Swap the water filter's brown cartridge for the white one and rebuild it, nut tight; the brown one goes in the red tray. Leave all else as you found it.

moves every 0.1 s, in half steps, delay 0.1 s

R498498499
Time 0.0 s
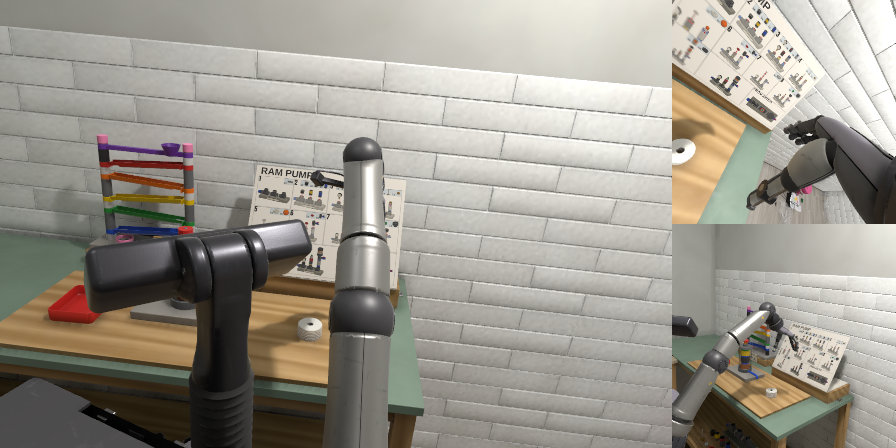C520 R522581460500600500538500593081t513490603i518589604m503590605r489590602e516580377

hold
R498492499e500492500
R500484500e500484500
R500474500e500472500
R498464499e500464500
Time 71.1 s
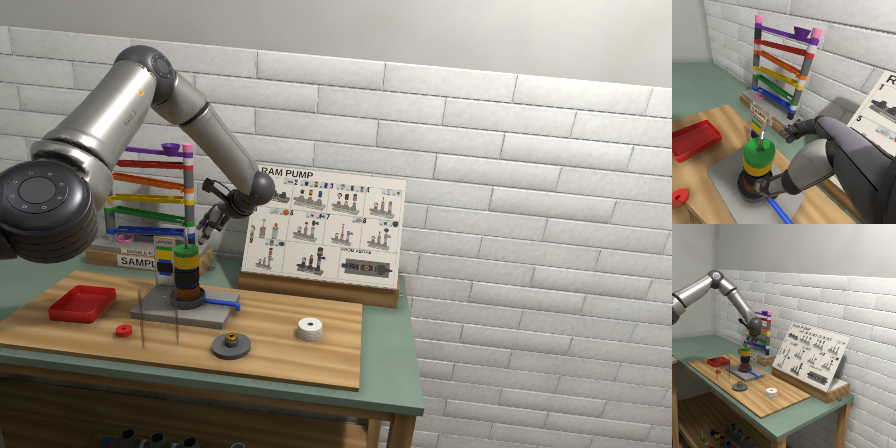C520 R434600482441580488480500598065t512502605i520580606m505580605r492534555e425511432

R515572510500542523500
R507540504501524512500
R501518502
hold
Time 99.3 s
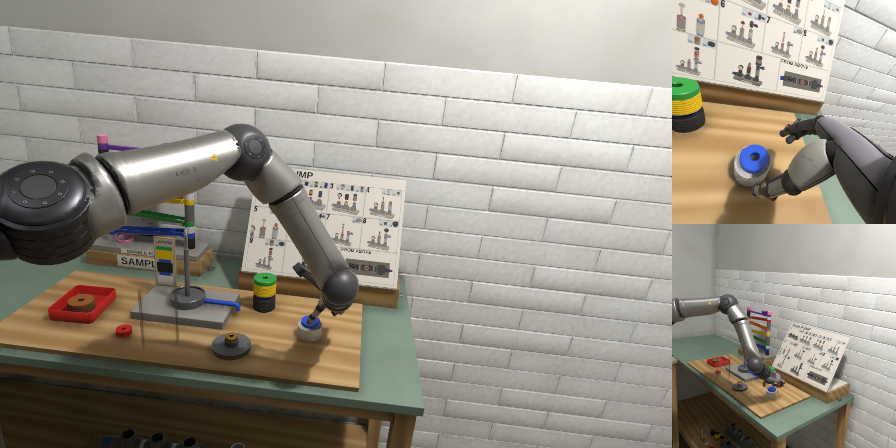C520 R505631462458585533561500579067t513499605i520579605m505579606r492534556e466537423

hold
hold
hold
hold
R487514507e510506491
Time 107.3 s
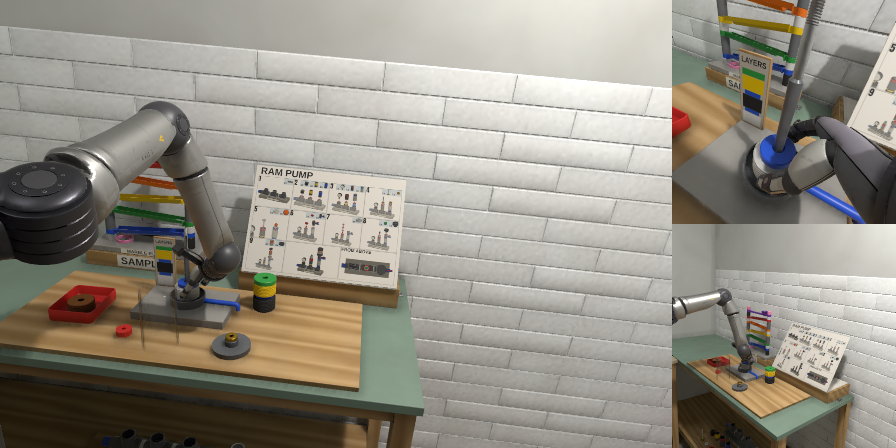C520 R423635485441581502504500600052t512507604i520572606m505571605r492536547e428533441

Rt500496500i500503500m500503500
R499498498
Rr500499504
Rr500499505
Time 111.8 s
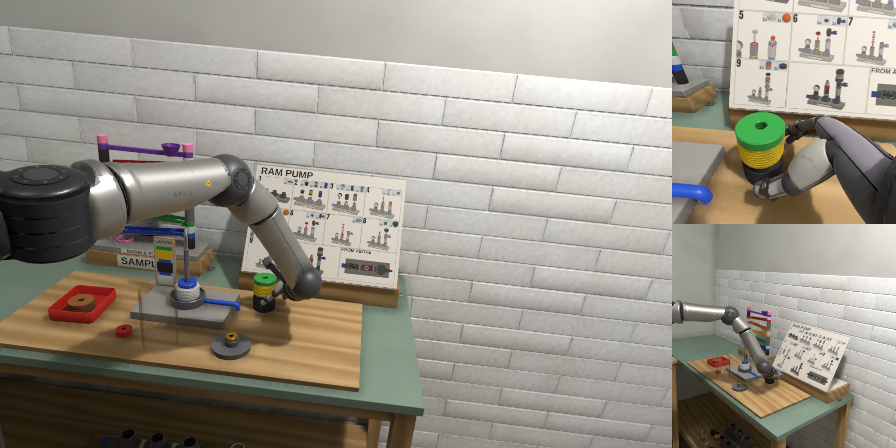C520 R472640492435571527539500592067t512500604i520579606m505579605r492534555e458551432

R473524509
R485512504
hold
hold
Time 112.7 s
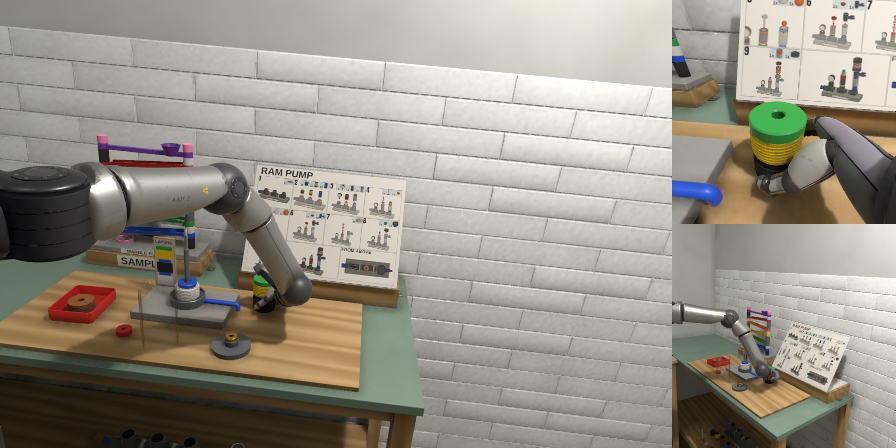C520 R468645494435571527539500592052t513507605i520571606m505571605r492534555e456555433

Rt500508500i500499500m500496499r500500499
Rt501515499i499495500m500493499r500500497
Rt501517498i499493499m500492498
Ri499493499m500491498
Rt501516498i500492499r500500498
Rm500491499r500500498
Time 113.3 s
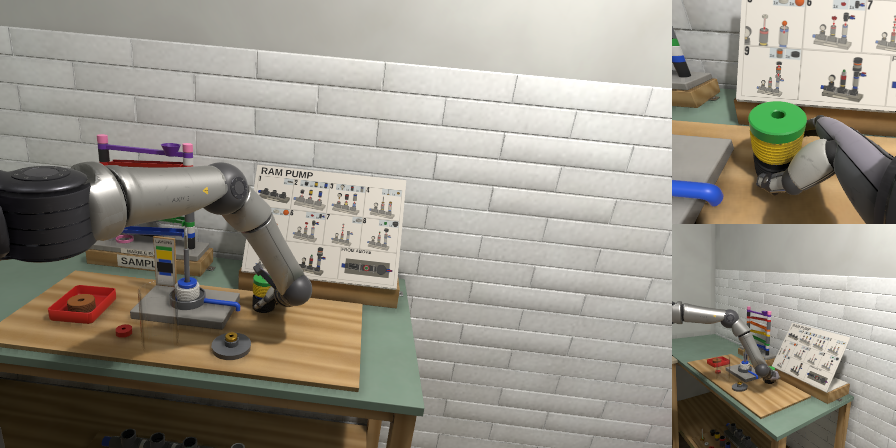C520 R468645494435571527539500592050t513508604i520571605m505571605r492534552e455555433

Rr500500498
hold
Ri499493500r500500498
R498494501
R496476499500498500500
R492452500500494500500r500501499
R479422497500490500500
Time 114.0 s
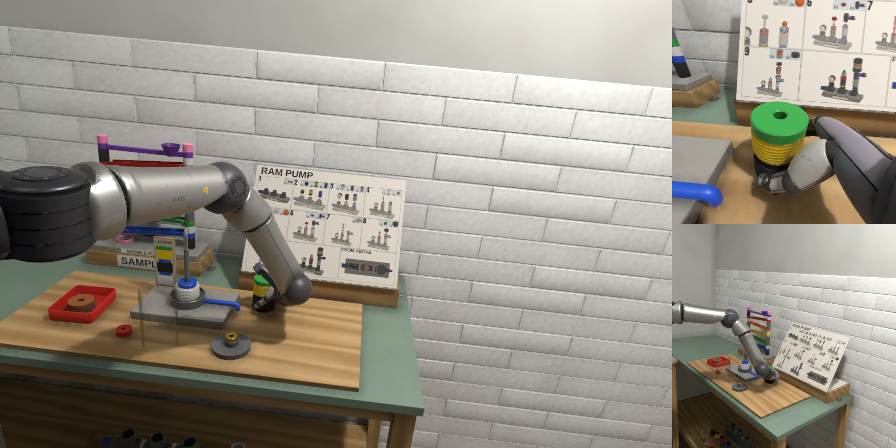C520 R468644494435571527538500592050t513508604i520571605m505571605r492534549e455554433

R466402497500486500500
R451392496500484500500r500501499
R441392495500484500500e468398498
R434394493500482500500
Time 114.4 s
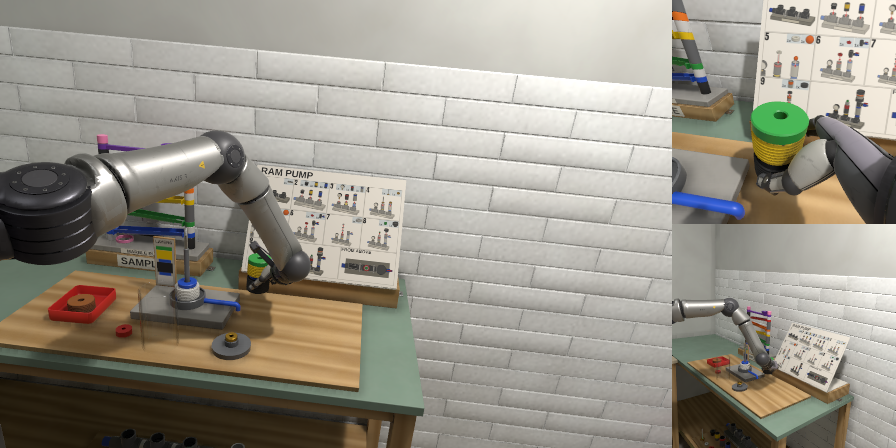C520 R463629493433571522532500595050t513508604i520571605m505571605r492535548e453540434

R430396494501482502500
R426400493501482502500
R424400493500482500500
R422402494500482500500
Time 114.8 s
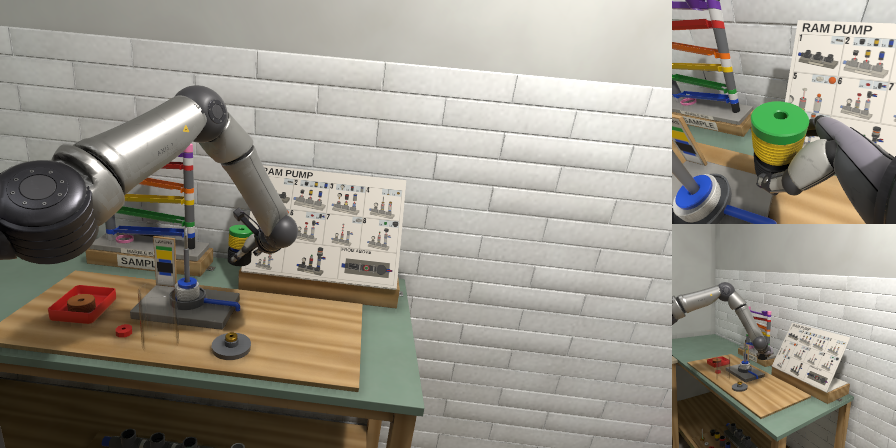C520 R451611492431571515522500598050t513508604i520571605m505571605r492535547e445523433

R424402493500482500500
R428404494500482500500
R434410494500484500500
R447426495500488500500
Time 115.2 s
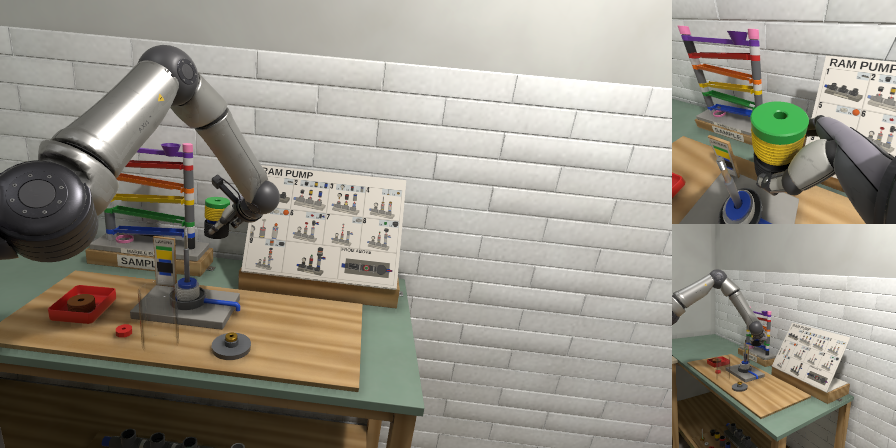C520 R438594491430571508511500599050t513508604i520571605m505571605r492535547e434509429

R462446496500490500500
R479470497
R491484498
hold
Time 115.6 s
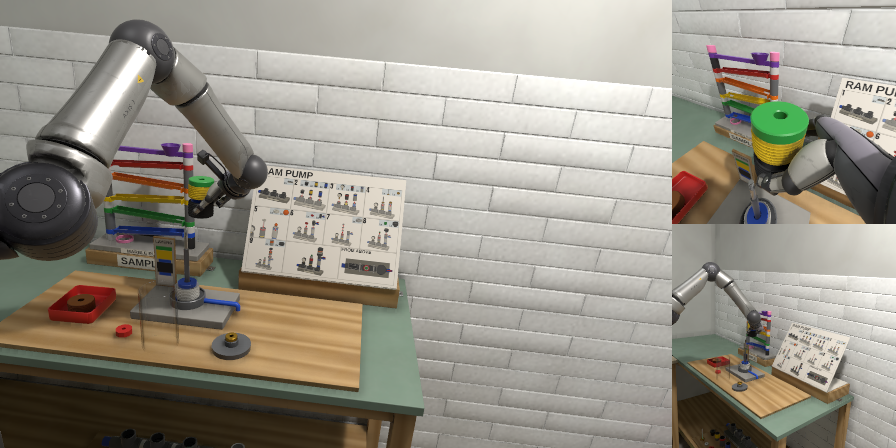C520 R430584490430571503505500600050t513508604i520571605m505571605r492535547e428503425

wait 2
R498498499
R495498497
R482498486499500498500
R466502474501500496500
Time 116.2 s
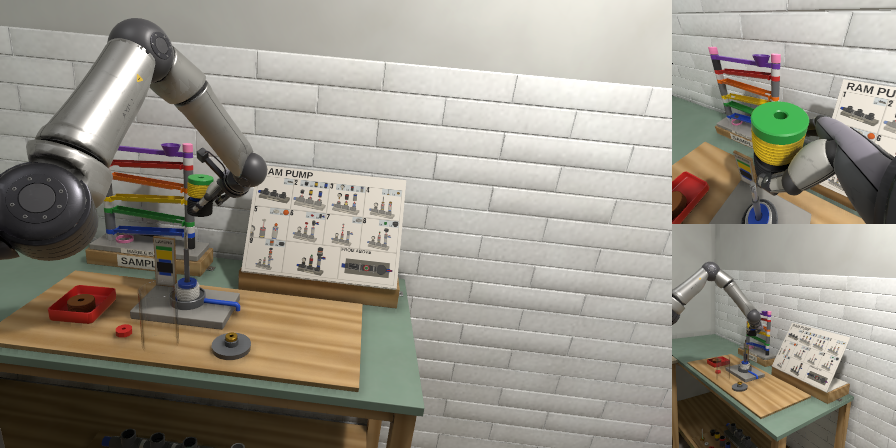C520 R430583490430571503504500600050t513508604i520571605m505571605r492535547e428502425

R458510467500500494500
R463520470
R476528481
R490532492
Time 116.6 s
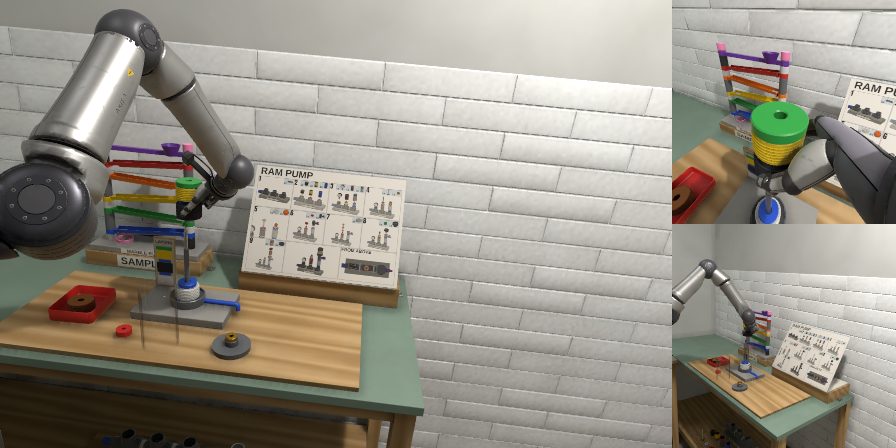C520 R424585486432573503504500600050t513508604i520571605m505571605r492535547e424500423

R497530497
R498526499
R497530497
R498536499
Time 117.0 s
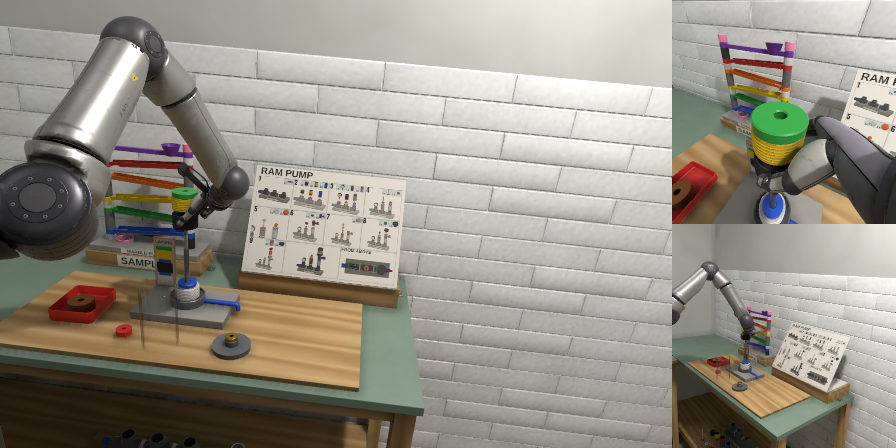C520 R423591485432573503504500600050t513508604i520571605m505571605r492535547e425502425

R499552498
R499568498
R499578498
R499580498
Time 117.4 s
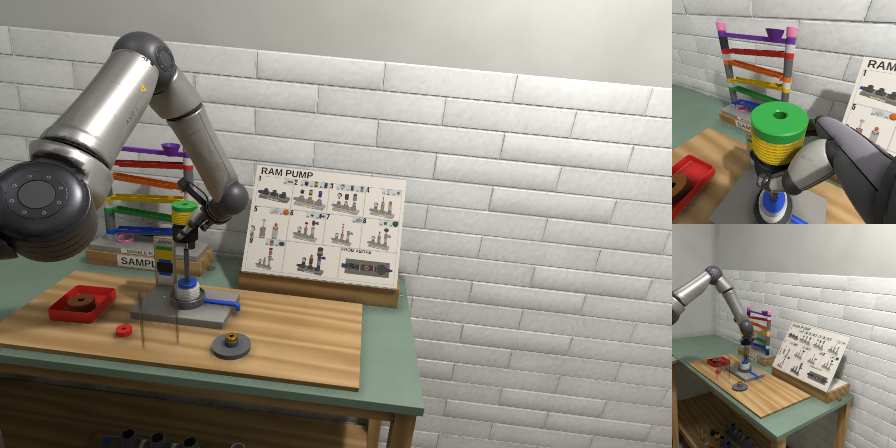C520 R423600485432573503504500600050t513508604i520571605m505571605r492535547e427508429

R499580498
R499580498
R499572498
R499560498
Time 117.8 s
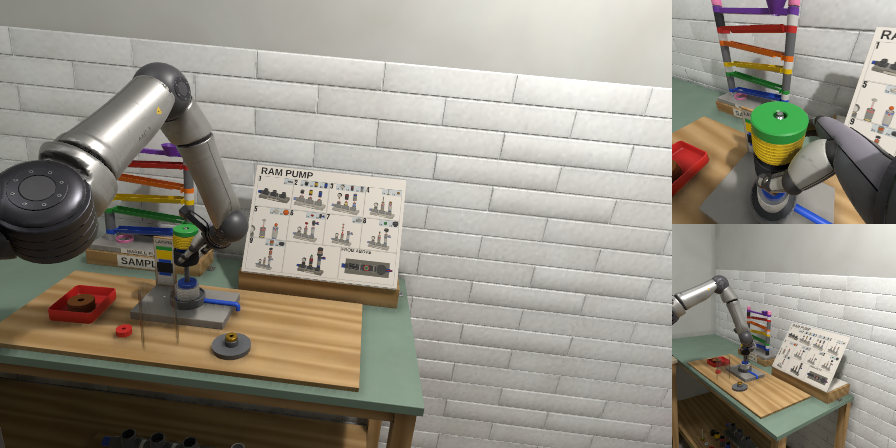C520 R423614485432573503504500600050t513508604i520571605m505571605r492535547e431519435

R499546498
R498534499t500512499i500494500m500493499
R499520496t500504500i500498500m500498500
Rt500499500i500501500m500501500
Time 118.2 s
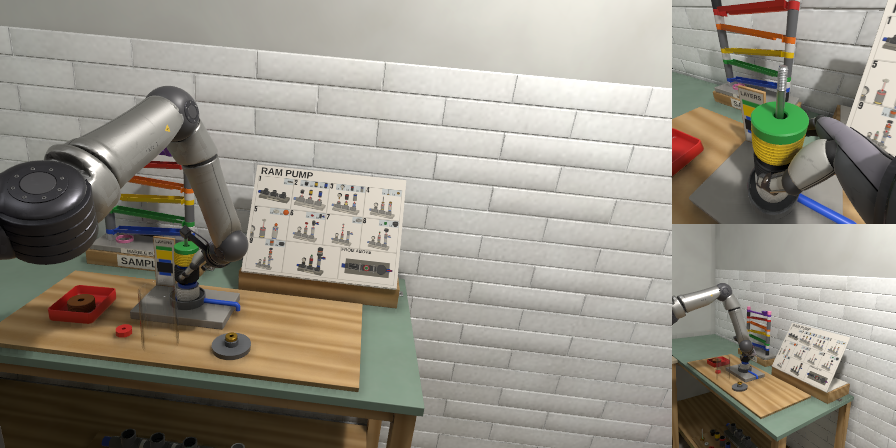C520 R423624485432573503504500600050t513508604i520571605m505571605r492535547e433527438

Rt500498500i500502500m500502500
Rt500497500i500503500m500503500
Rt500497500i500504500m500503500
hold
Rt500498500i500501500r500499504
Rr500498505
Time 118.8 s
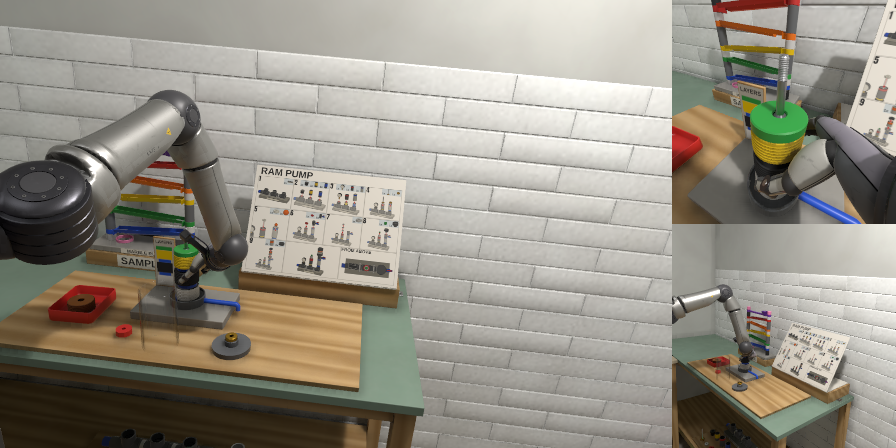C520 R423625485432573503504500600059t513504605i520576606m505575605r492535547e433528439

Rr500498505
Rr500500504
Rr500500503
hold
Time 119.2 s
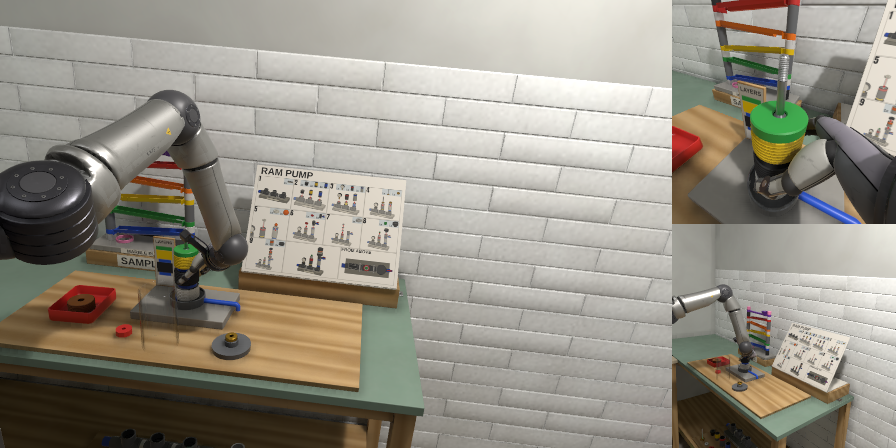C520 R423625485432573503504500600060t513503605i520575606m505576605r492533553e433528439

hold
R514480498t500497500i500504500m501504500
R532460498
R551442497
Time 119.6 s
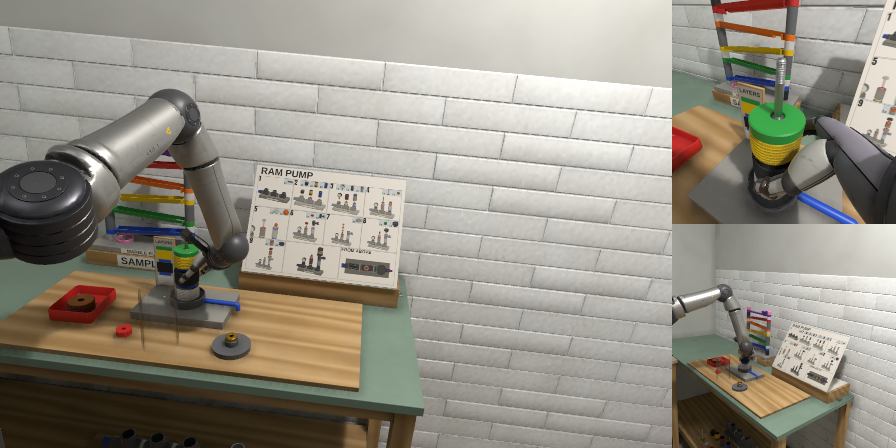C520 R425624485432573503504500600063t513502605i520577606m505577605r492534555e433527439

R556436494501496498500t500496500i500504500m500504500r500500501
R557430489501480487500t500490499i500507500m500510500
R551428480502460477500
R538424457505438465500i500505499
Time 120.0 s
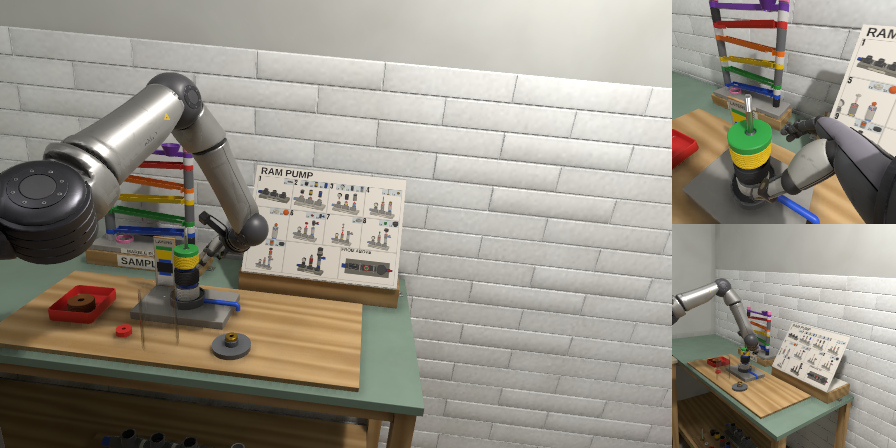C520 R435613484435576499498499600079t513494604i520585606m506585606r492534556e435521435

R520424427510424458500e460442475
R494432400515416455500e446432467
R466448387521412455500e432430460
R436474389528410457500e423436458
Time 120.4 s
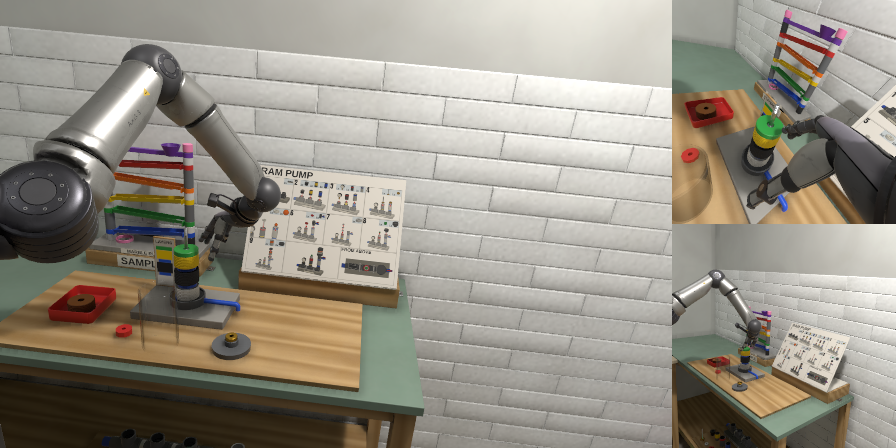C520 R438601471461590481454499589081t513490604i520587605m506589605r492534556e428511431

R415500398534410462500
R406528419535414468500
R413546438535420474500
R434550455528436482500
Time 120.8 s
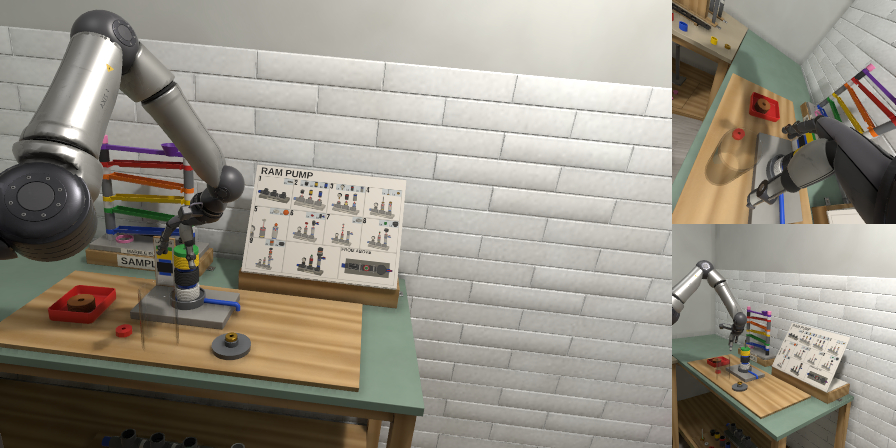C520 R426602454492599488415500553081t513490604i520587605m506589605r492534556e415501424

R458542468522454490500
R480526478
R491512488506490498500
R497502495502496499500
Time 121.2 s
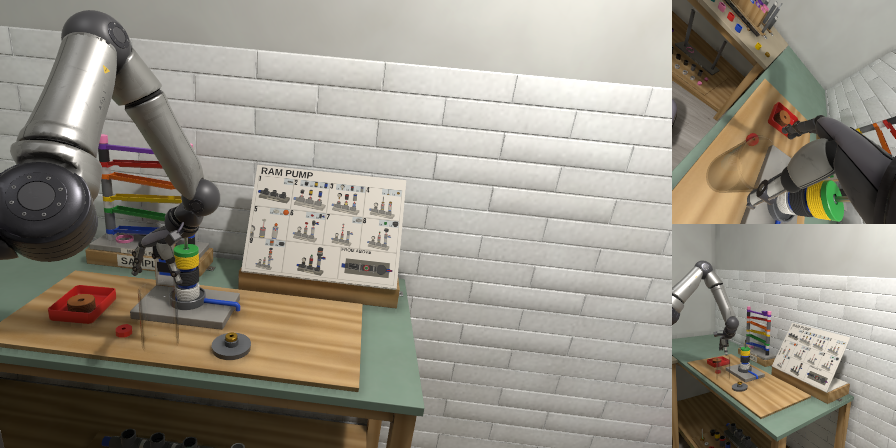C520 R419609449500600500404500529081t513490604i520587605m506589605r492534556e412501424

R497500497
hold
hold
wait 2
R500518500
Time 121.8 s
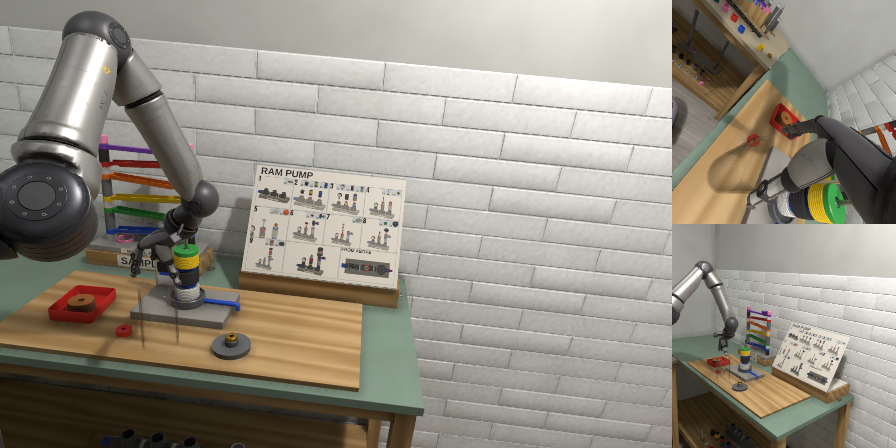C520 R419609449500600500404500528081t513490604i520587605m506589605r492534556e412502424

R502538499
R502548499
R500540500
R498524501
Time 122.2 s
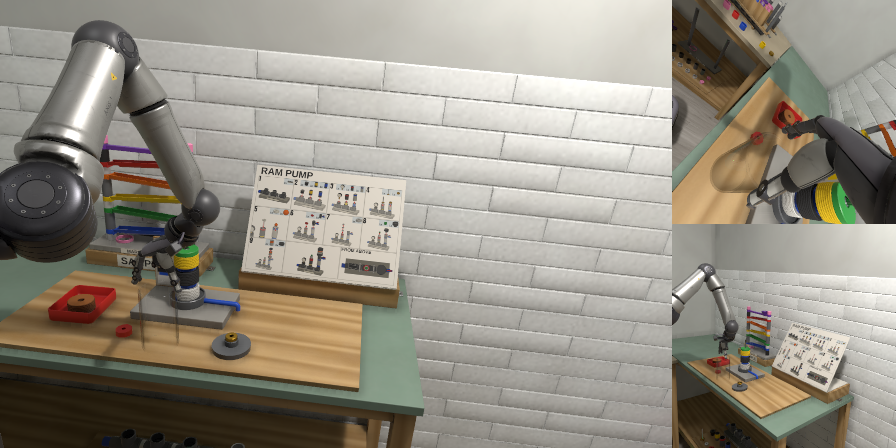C520 R419614449500600500404500528081t513490604i520587605m506589605r492534556e414505428

hold
hold
Rt500507501i500496500m500496500
Rt500508501i500489500m500488500
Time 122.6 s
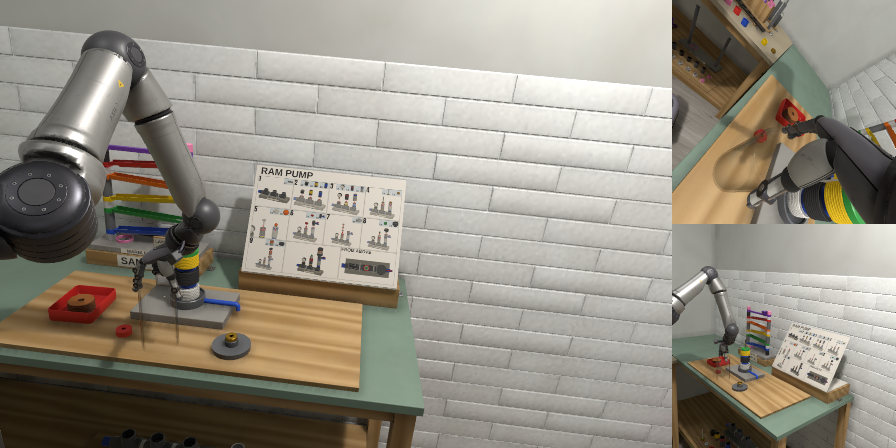C520 R419618449500600500404500528081t513490604i520587605m506589605r492534556e415507430

hold
Rt500501501i500505499m500501500
Rt500509502i500506500m500503500r500500499
Rt500515502i499500501m500499500r500500497
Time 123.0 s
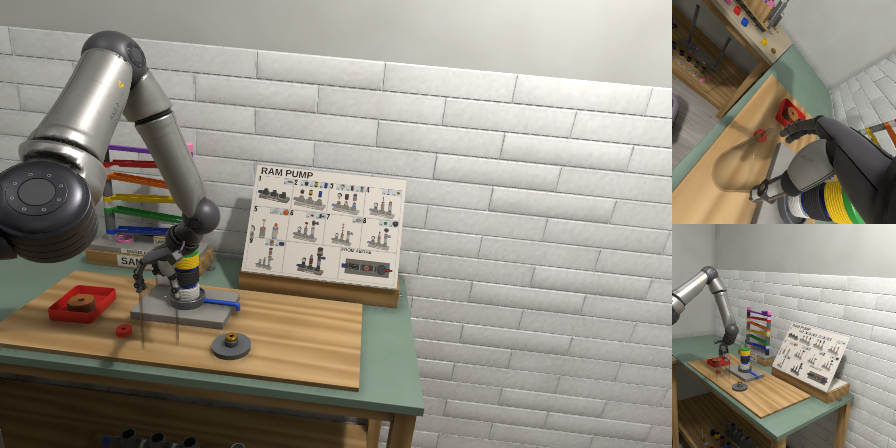C520 R419618449500600500404500528073t513495604i520581606m506580605r492534556e415507430

Rt500519501i499491502m499492500
R498500499t500514500
Rm500491500r500500498
Rr500500498
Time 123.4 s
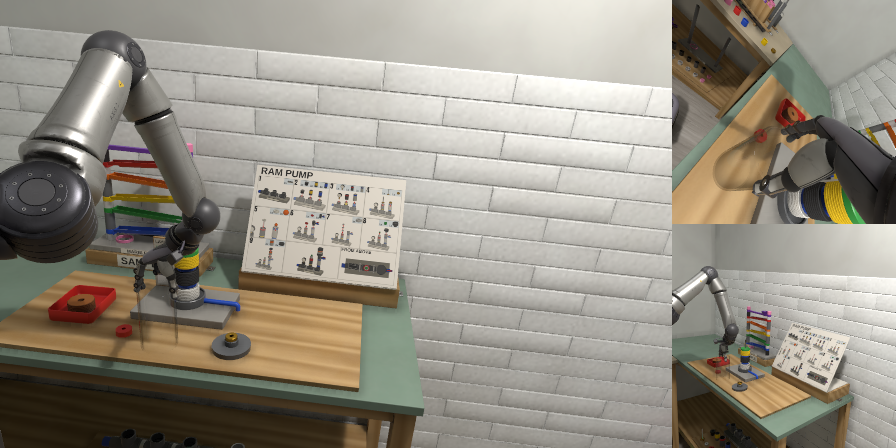C520 R419618449500600500404500528070t512501605i520584606m505582605r492534553e415507430

Rt501514500m500493500r500500498
Rr500500498
hold
Rr500500498
R499500498
hold
Rt500515501r500501499
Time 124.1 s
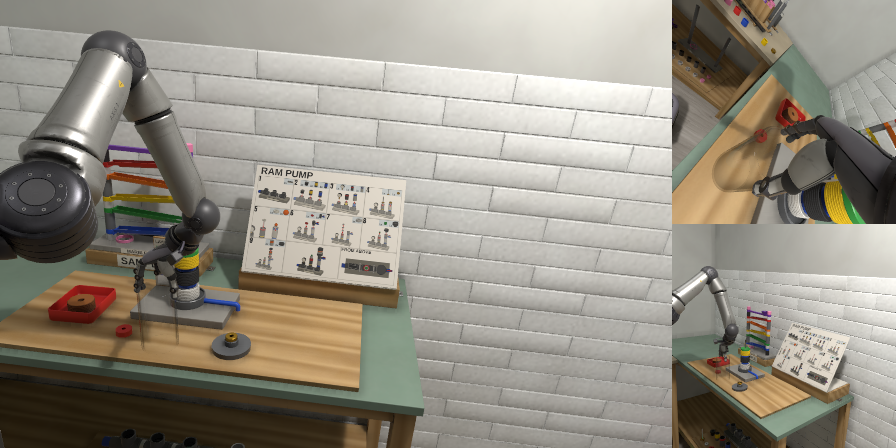C520 R419618449500600500404500528069t513500605i520583606m505581605r492534549e415507430

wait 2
R498476501500504500500r499501499
R498448501500510500500
R499410502500516500500
R499386504500522500500
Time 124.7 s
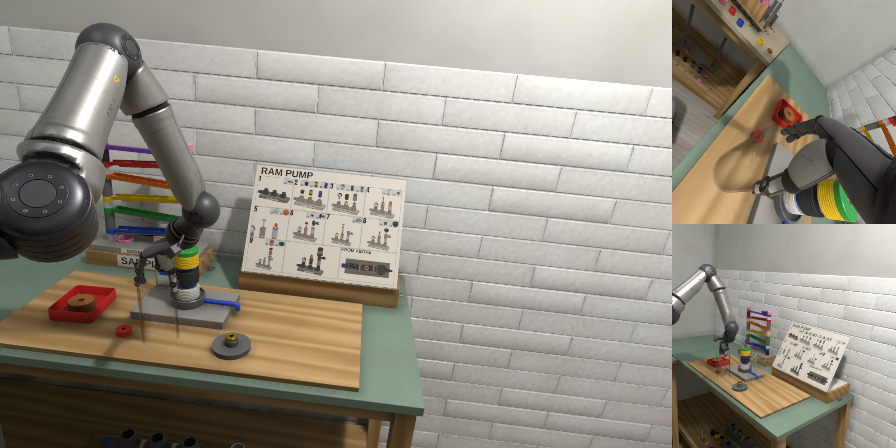C520 R419613450500600500405500531069t512500605i520583606m505581605r491535547e414505428

R501372510500524500500
R500370516500526500500e454440411
R501370527500526500500e455454417
R503372534500526500500e456466427
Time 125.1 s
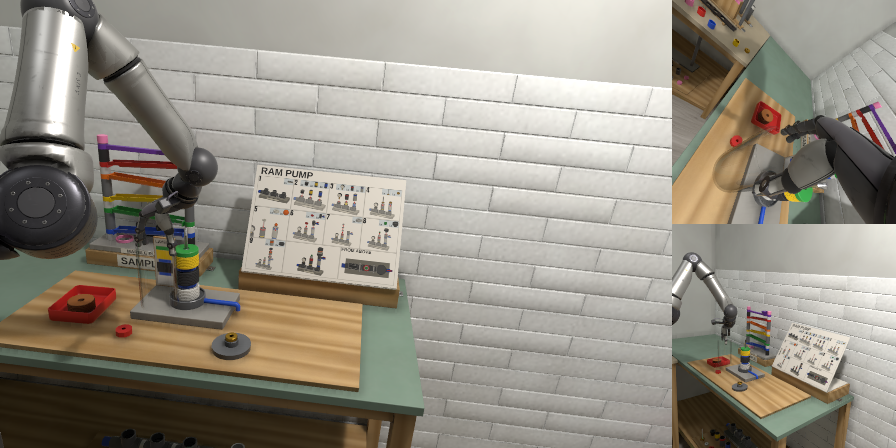C520 R420591452500600500411500545069t512500605i520583606m505581605r491535547e406493414

R504376547500526500500e461480444
R505384557500526500500
R505394573500528500500
R506408587500528500500
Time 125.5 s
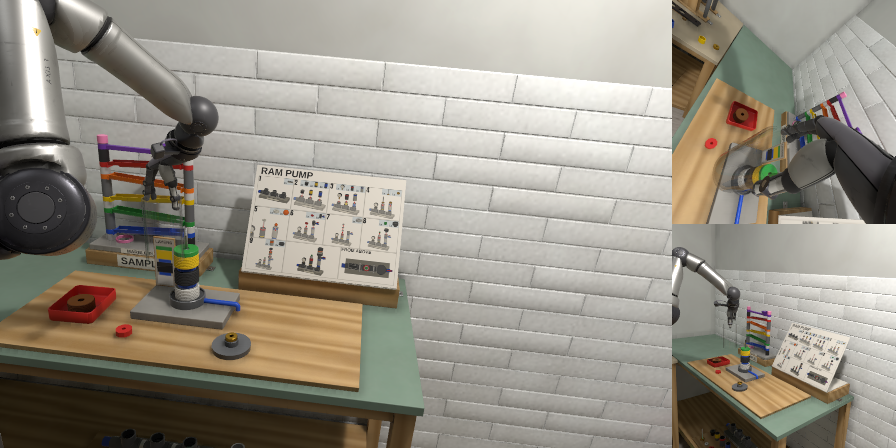C520 R421569460500600500419500558069t512500605i520583606m505581605r491535547e399488402

R508434601500526500500
R509458605500524500500
R507484591500520500500
R505500567500514500500
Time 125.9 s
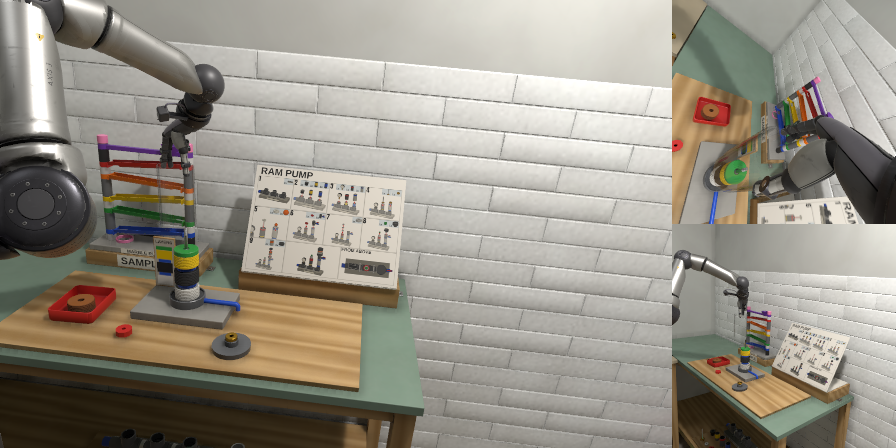C520 R422558478500600499429501570069t512500605i520583606m505581605r491535547e398491407

R501506537502508501500
hold
R498500501502502499500
R499498498
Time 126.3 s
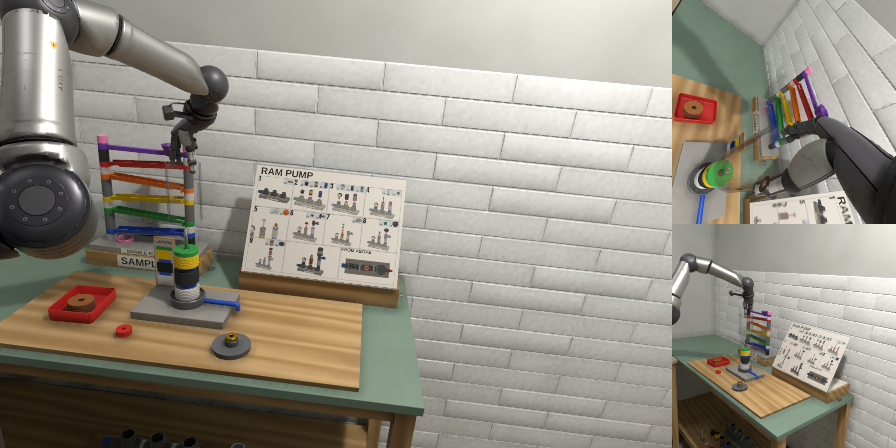C520 R423559485500600500433500574069t512500605i520583606m505581605r491535547e399494412

hold
hold
Rt499515500i500494501m501493500r500501499
hold
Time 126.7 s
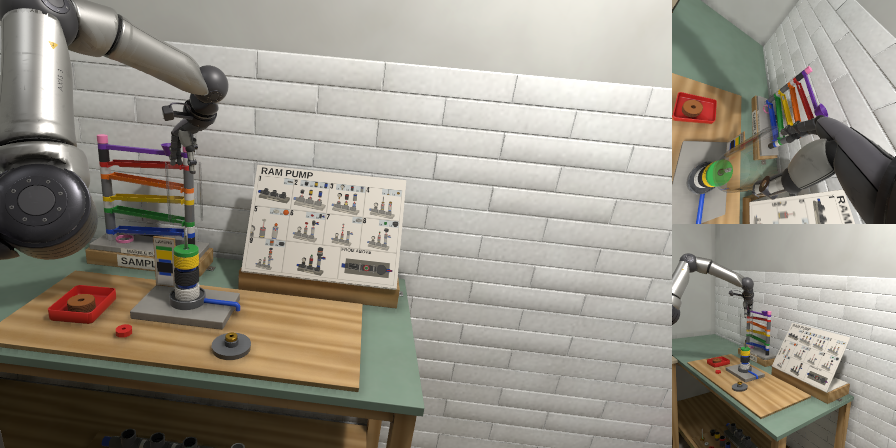C520 R423559485500600500433500574069t512500605i520583606m505581605r491535547e399494413

hold
hold
hold
R497496497
hold
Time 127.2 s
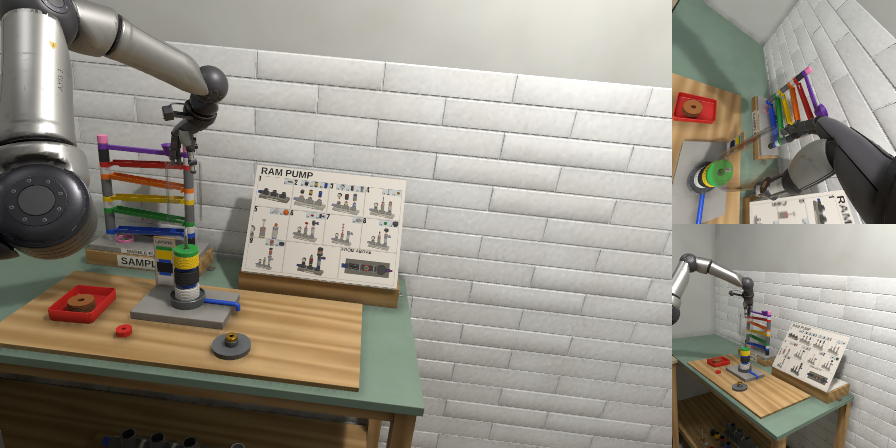C520 R423559485500600500433500574069t511501605i520583606m506582605r491536546e399494413

Rt502514501i499495501
hold
hold
R501518498501500502500
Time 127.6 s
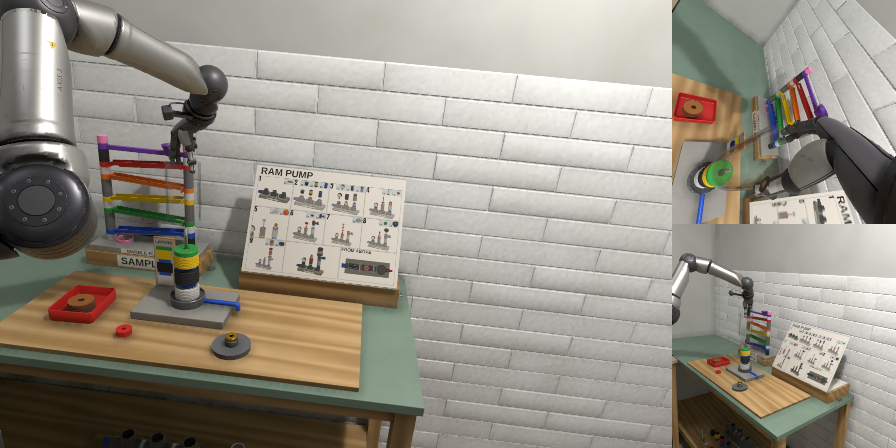C520 R423559485500600500433500574069t512501605i520583606m506582605r491536546e399494412

R501540498
R501562498
R500568500
R498566499
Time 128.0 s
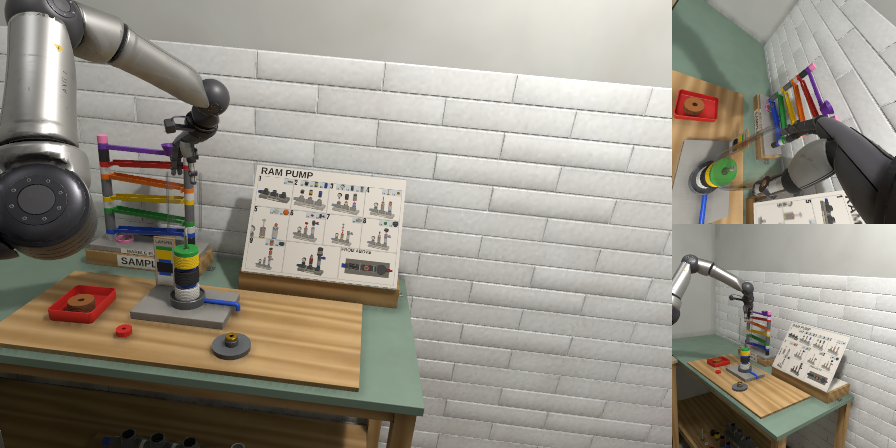C520 R423566485499600500433499574069t513501605i520583606m506582605r491536546e400495414

R499564496502500499500e516512521
R499564496
R499570496
R498578499
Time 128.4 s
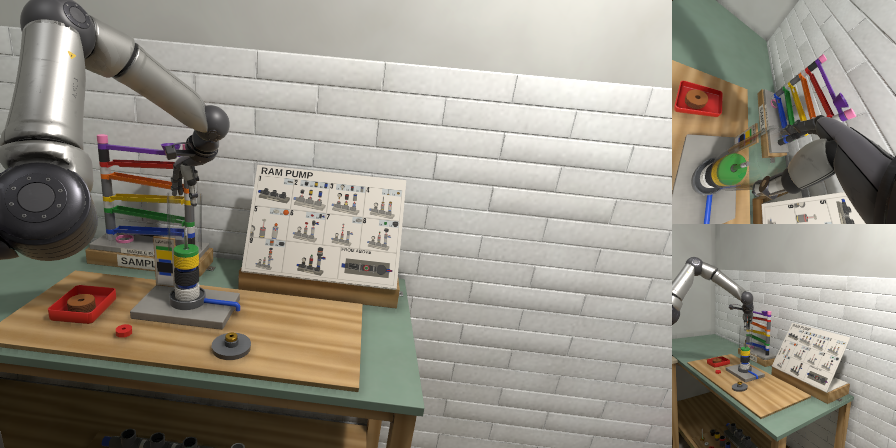C520 R423579485499600501433499574069t513501605i520583606m506582605r491536546e402498418

R498586499
R498590499
R499588498
R499572498
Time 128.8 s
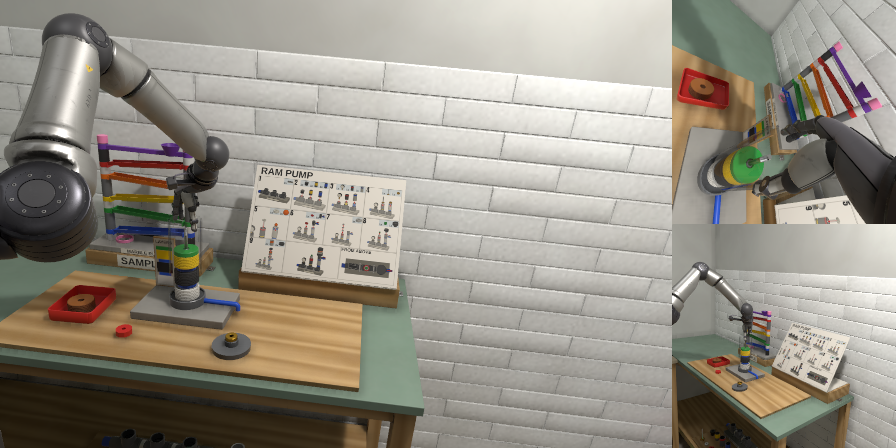C520 R423594485499600501433499574069t513501605i520583606m506582605r491536546e405503425

R499554498
R497530497
R499512496
R499502496
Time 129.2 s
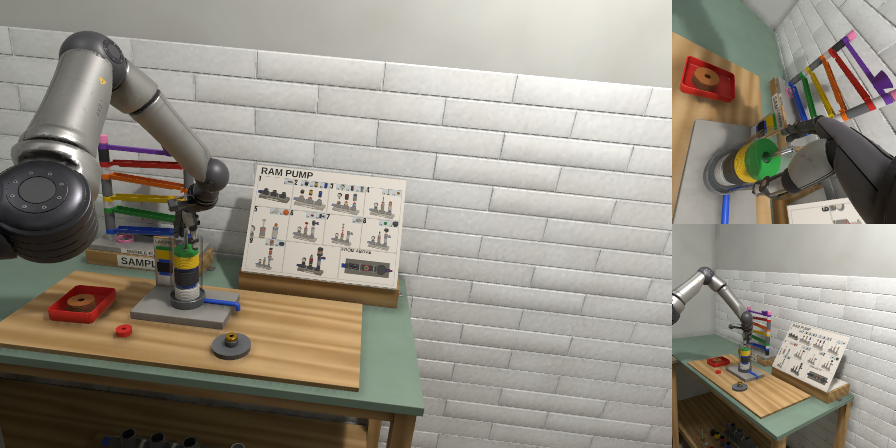C520 R423604485499600501433499574069t513501605i520583606m506582605r491536546e407508429

hold
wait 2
R500504500
R500508500
R500514500
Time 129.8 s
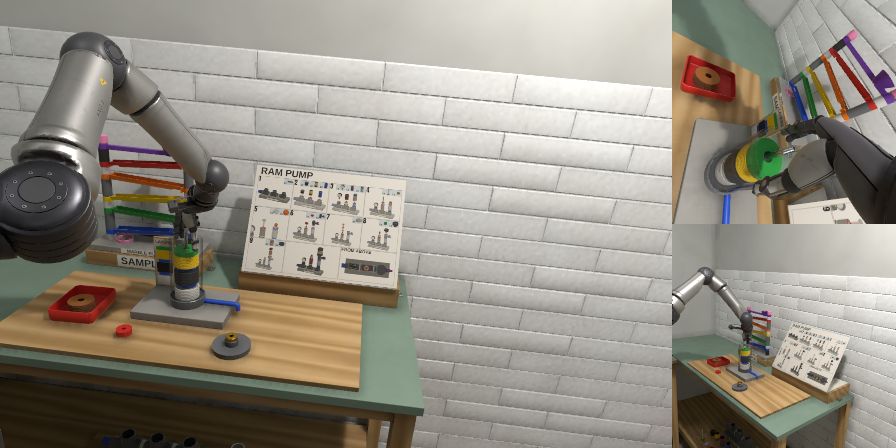C520 R423604485499600501433499574069t513501605i520583606m506582605r491536546e407509430

R500514500
R499514498
R499512498
R499508498
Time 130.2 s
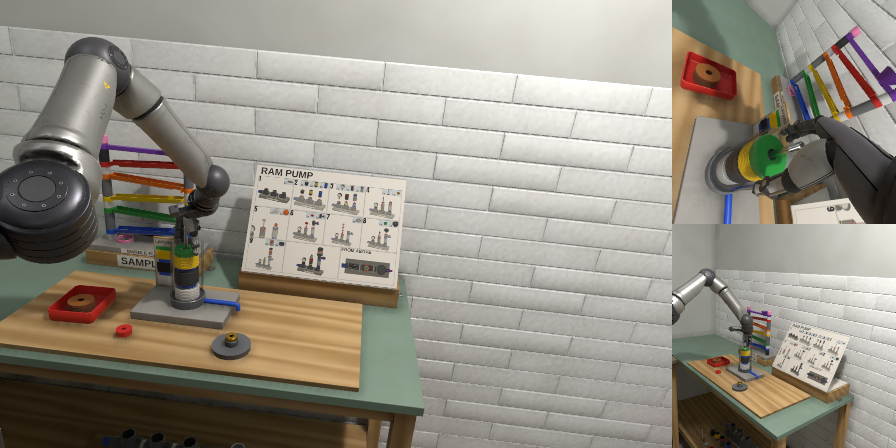C520 R424607485499600501433499574069t513501605i520583606m506582605r491536546e408510431

hold
hold
R499502498t500511501i500497501m500494501
Rt500504500i500499500m500498500
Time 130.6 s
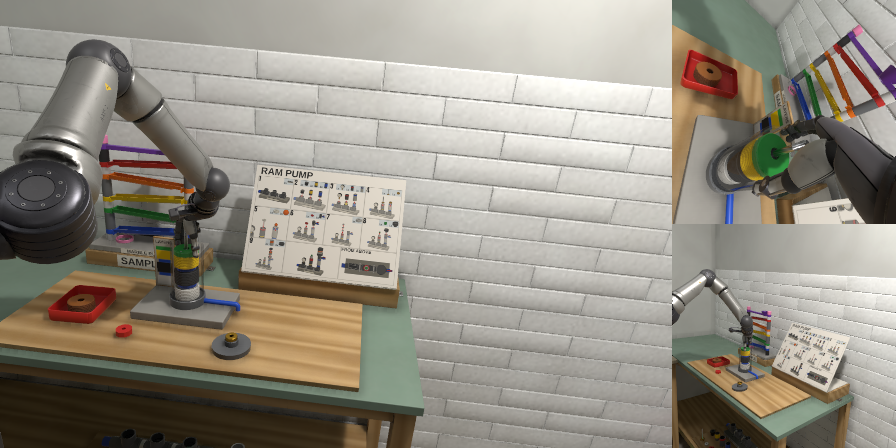C520 R424608485499600501433499574070t513500605i520584606m506582606r491536546e408511432

Rt500499500i500501500m500501500
Rt500498500i500501500m500502500
Rt500497500i500502499m500503500
Rt500497500m500503500
hold
Ri499501500
R499496498t500497499i499502499m500503500r500500501
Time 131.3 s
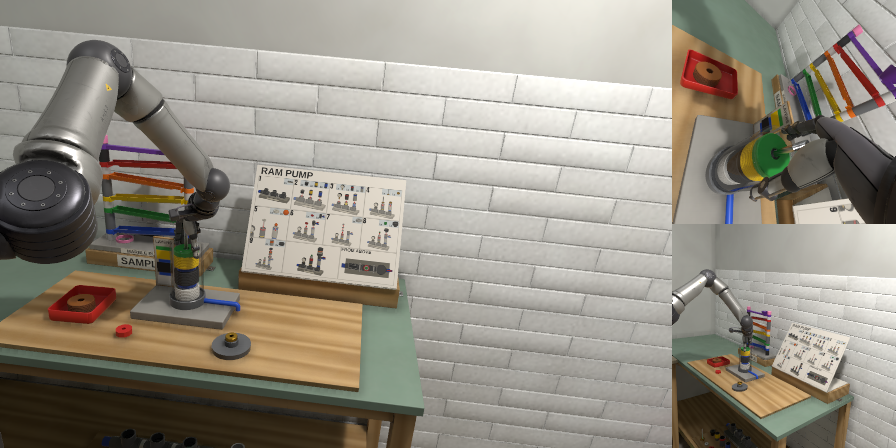C520 R423608485499600501433499574077t513496605i521586605m506586605r491536546e408511432

R499474498t500496499i499503499r500499504
R499446498t500496499i499503499r501497505
R498422499r501498506
R497410497t500498500i500501500r500499505
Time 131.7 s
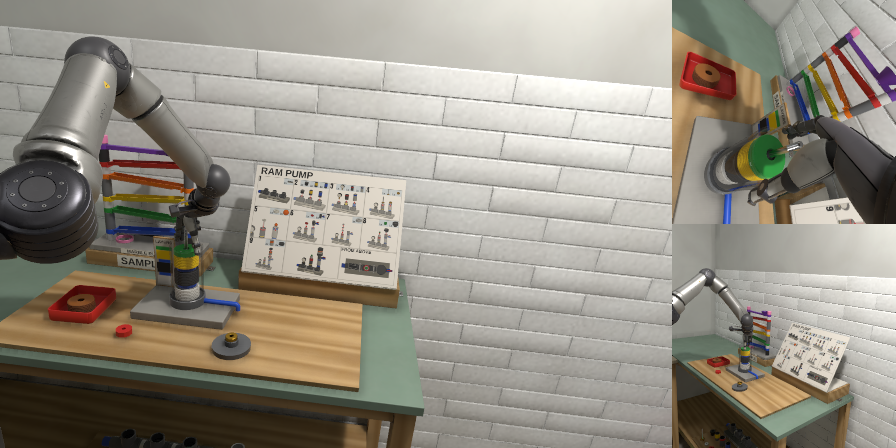C520 R424605486499600501433499574081t513492604i519588605m506588606r491535550e408509430

R502410493500502500500
R510418485500506500500i501499500m499500500r500500502
R530440463498510501500
R553468441498514501500t500505501i500495501m500496500
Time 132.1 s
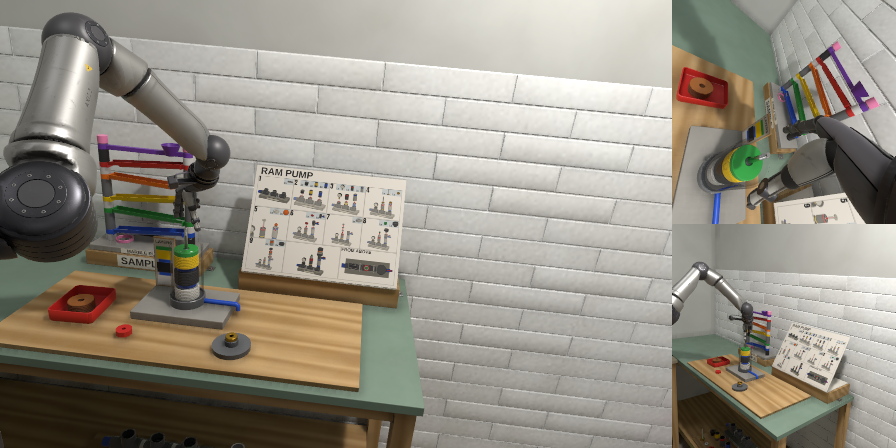C520 R424590485499600501434499575081t513490603i519588605m506589606r491534555e404502423

R568506422500518500500t500513501i500487501m500489500
R577540414500520500500i500486501m500489500e550486493
R575568416499522498500i500489500m500489500e560500509
R568584422498522499500t500504499i500490500m500488500
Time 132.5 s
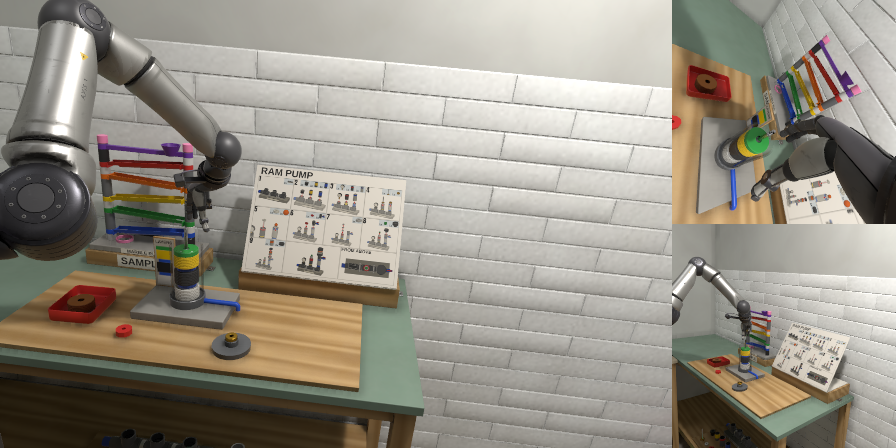C520 R435589473499600501442499581066t513500606i520576606m505580606r492534555e409497419

R562596430498522499500t500503499i500491500m500488500
R554604436498520499500t500509500i500496500m500495500
R549612442499520498500t500506500m500498500
R545616449499520498500i500498499m500498499
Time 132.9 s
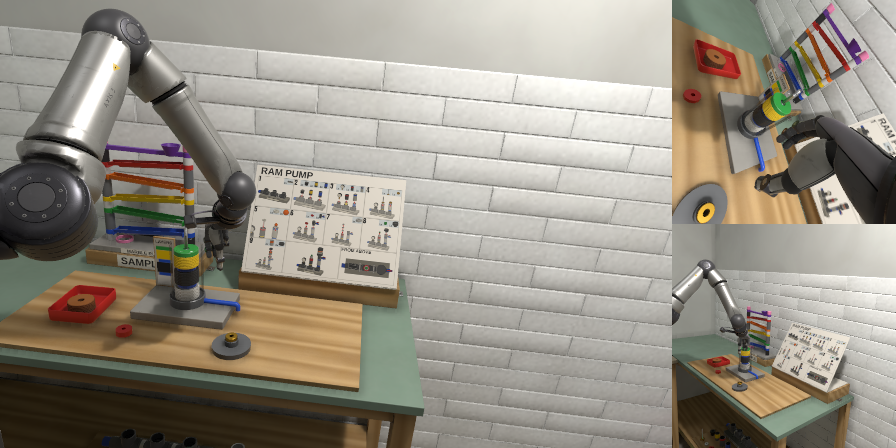C520 R447605460499600500453500588047t513507605i520566606m505567606r492534555e421501425

R538618455499522498500t500499500i500498500m500497500
R533614460499520498500t500503500m500498500
R523592471500516500500t500504499i500498500m500499500
R515568479500512500500t500511498i500495499m500496499r500500498
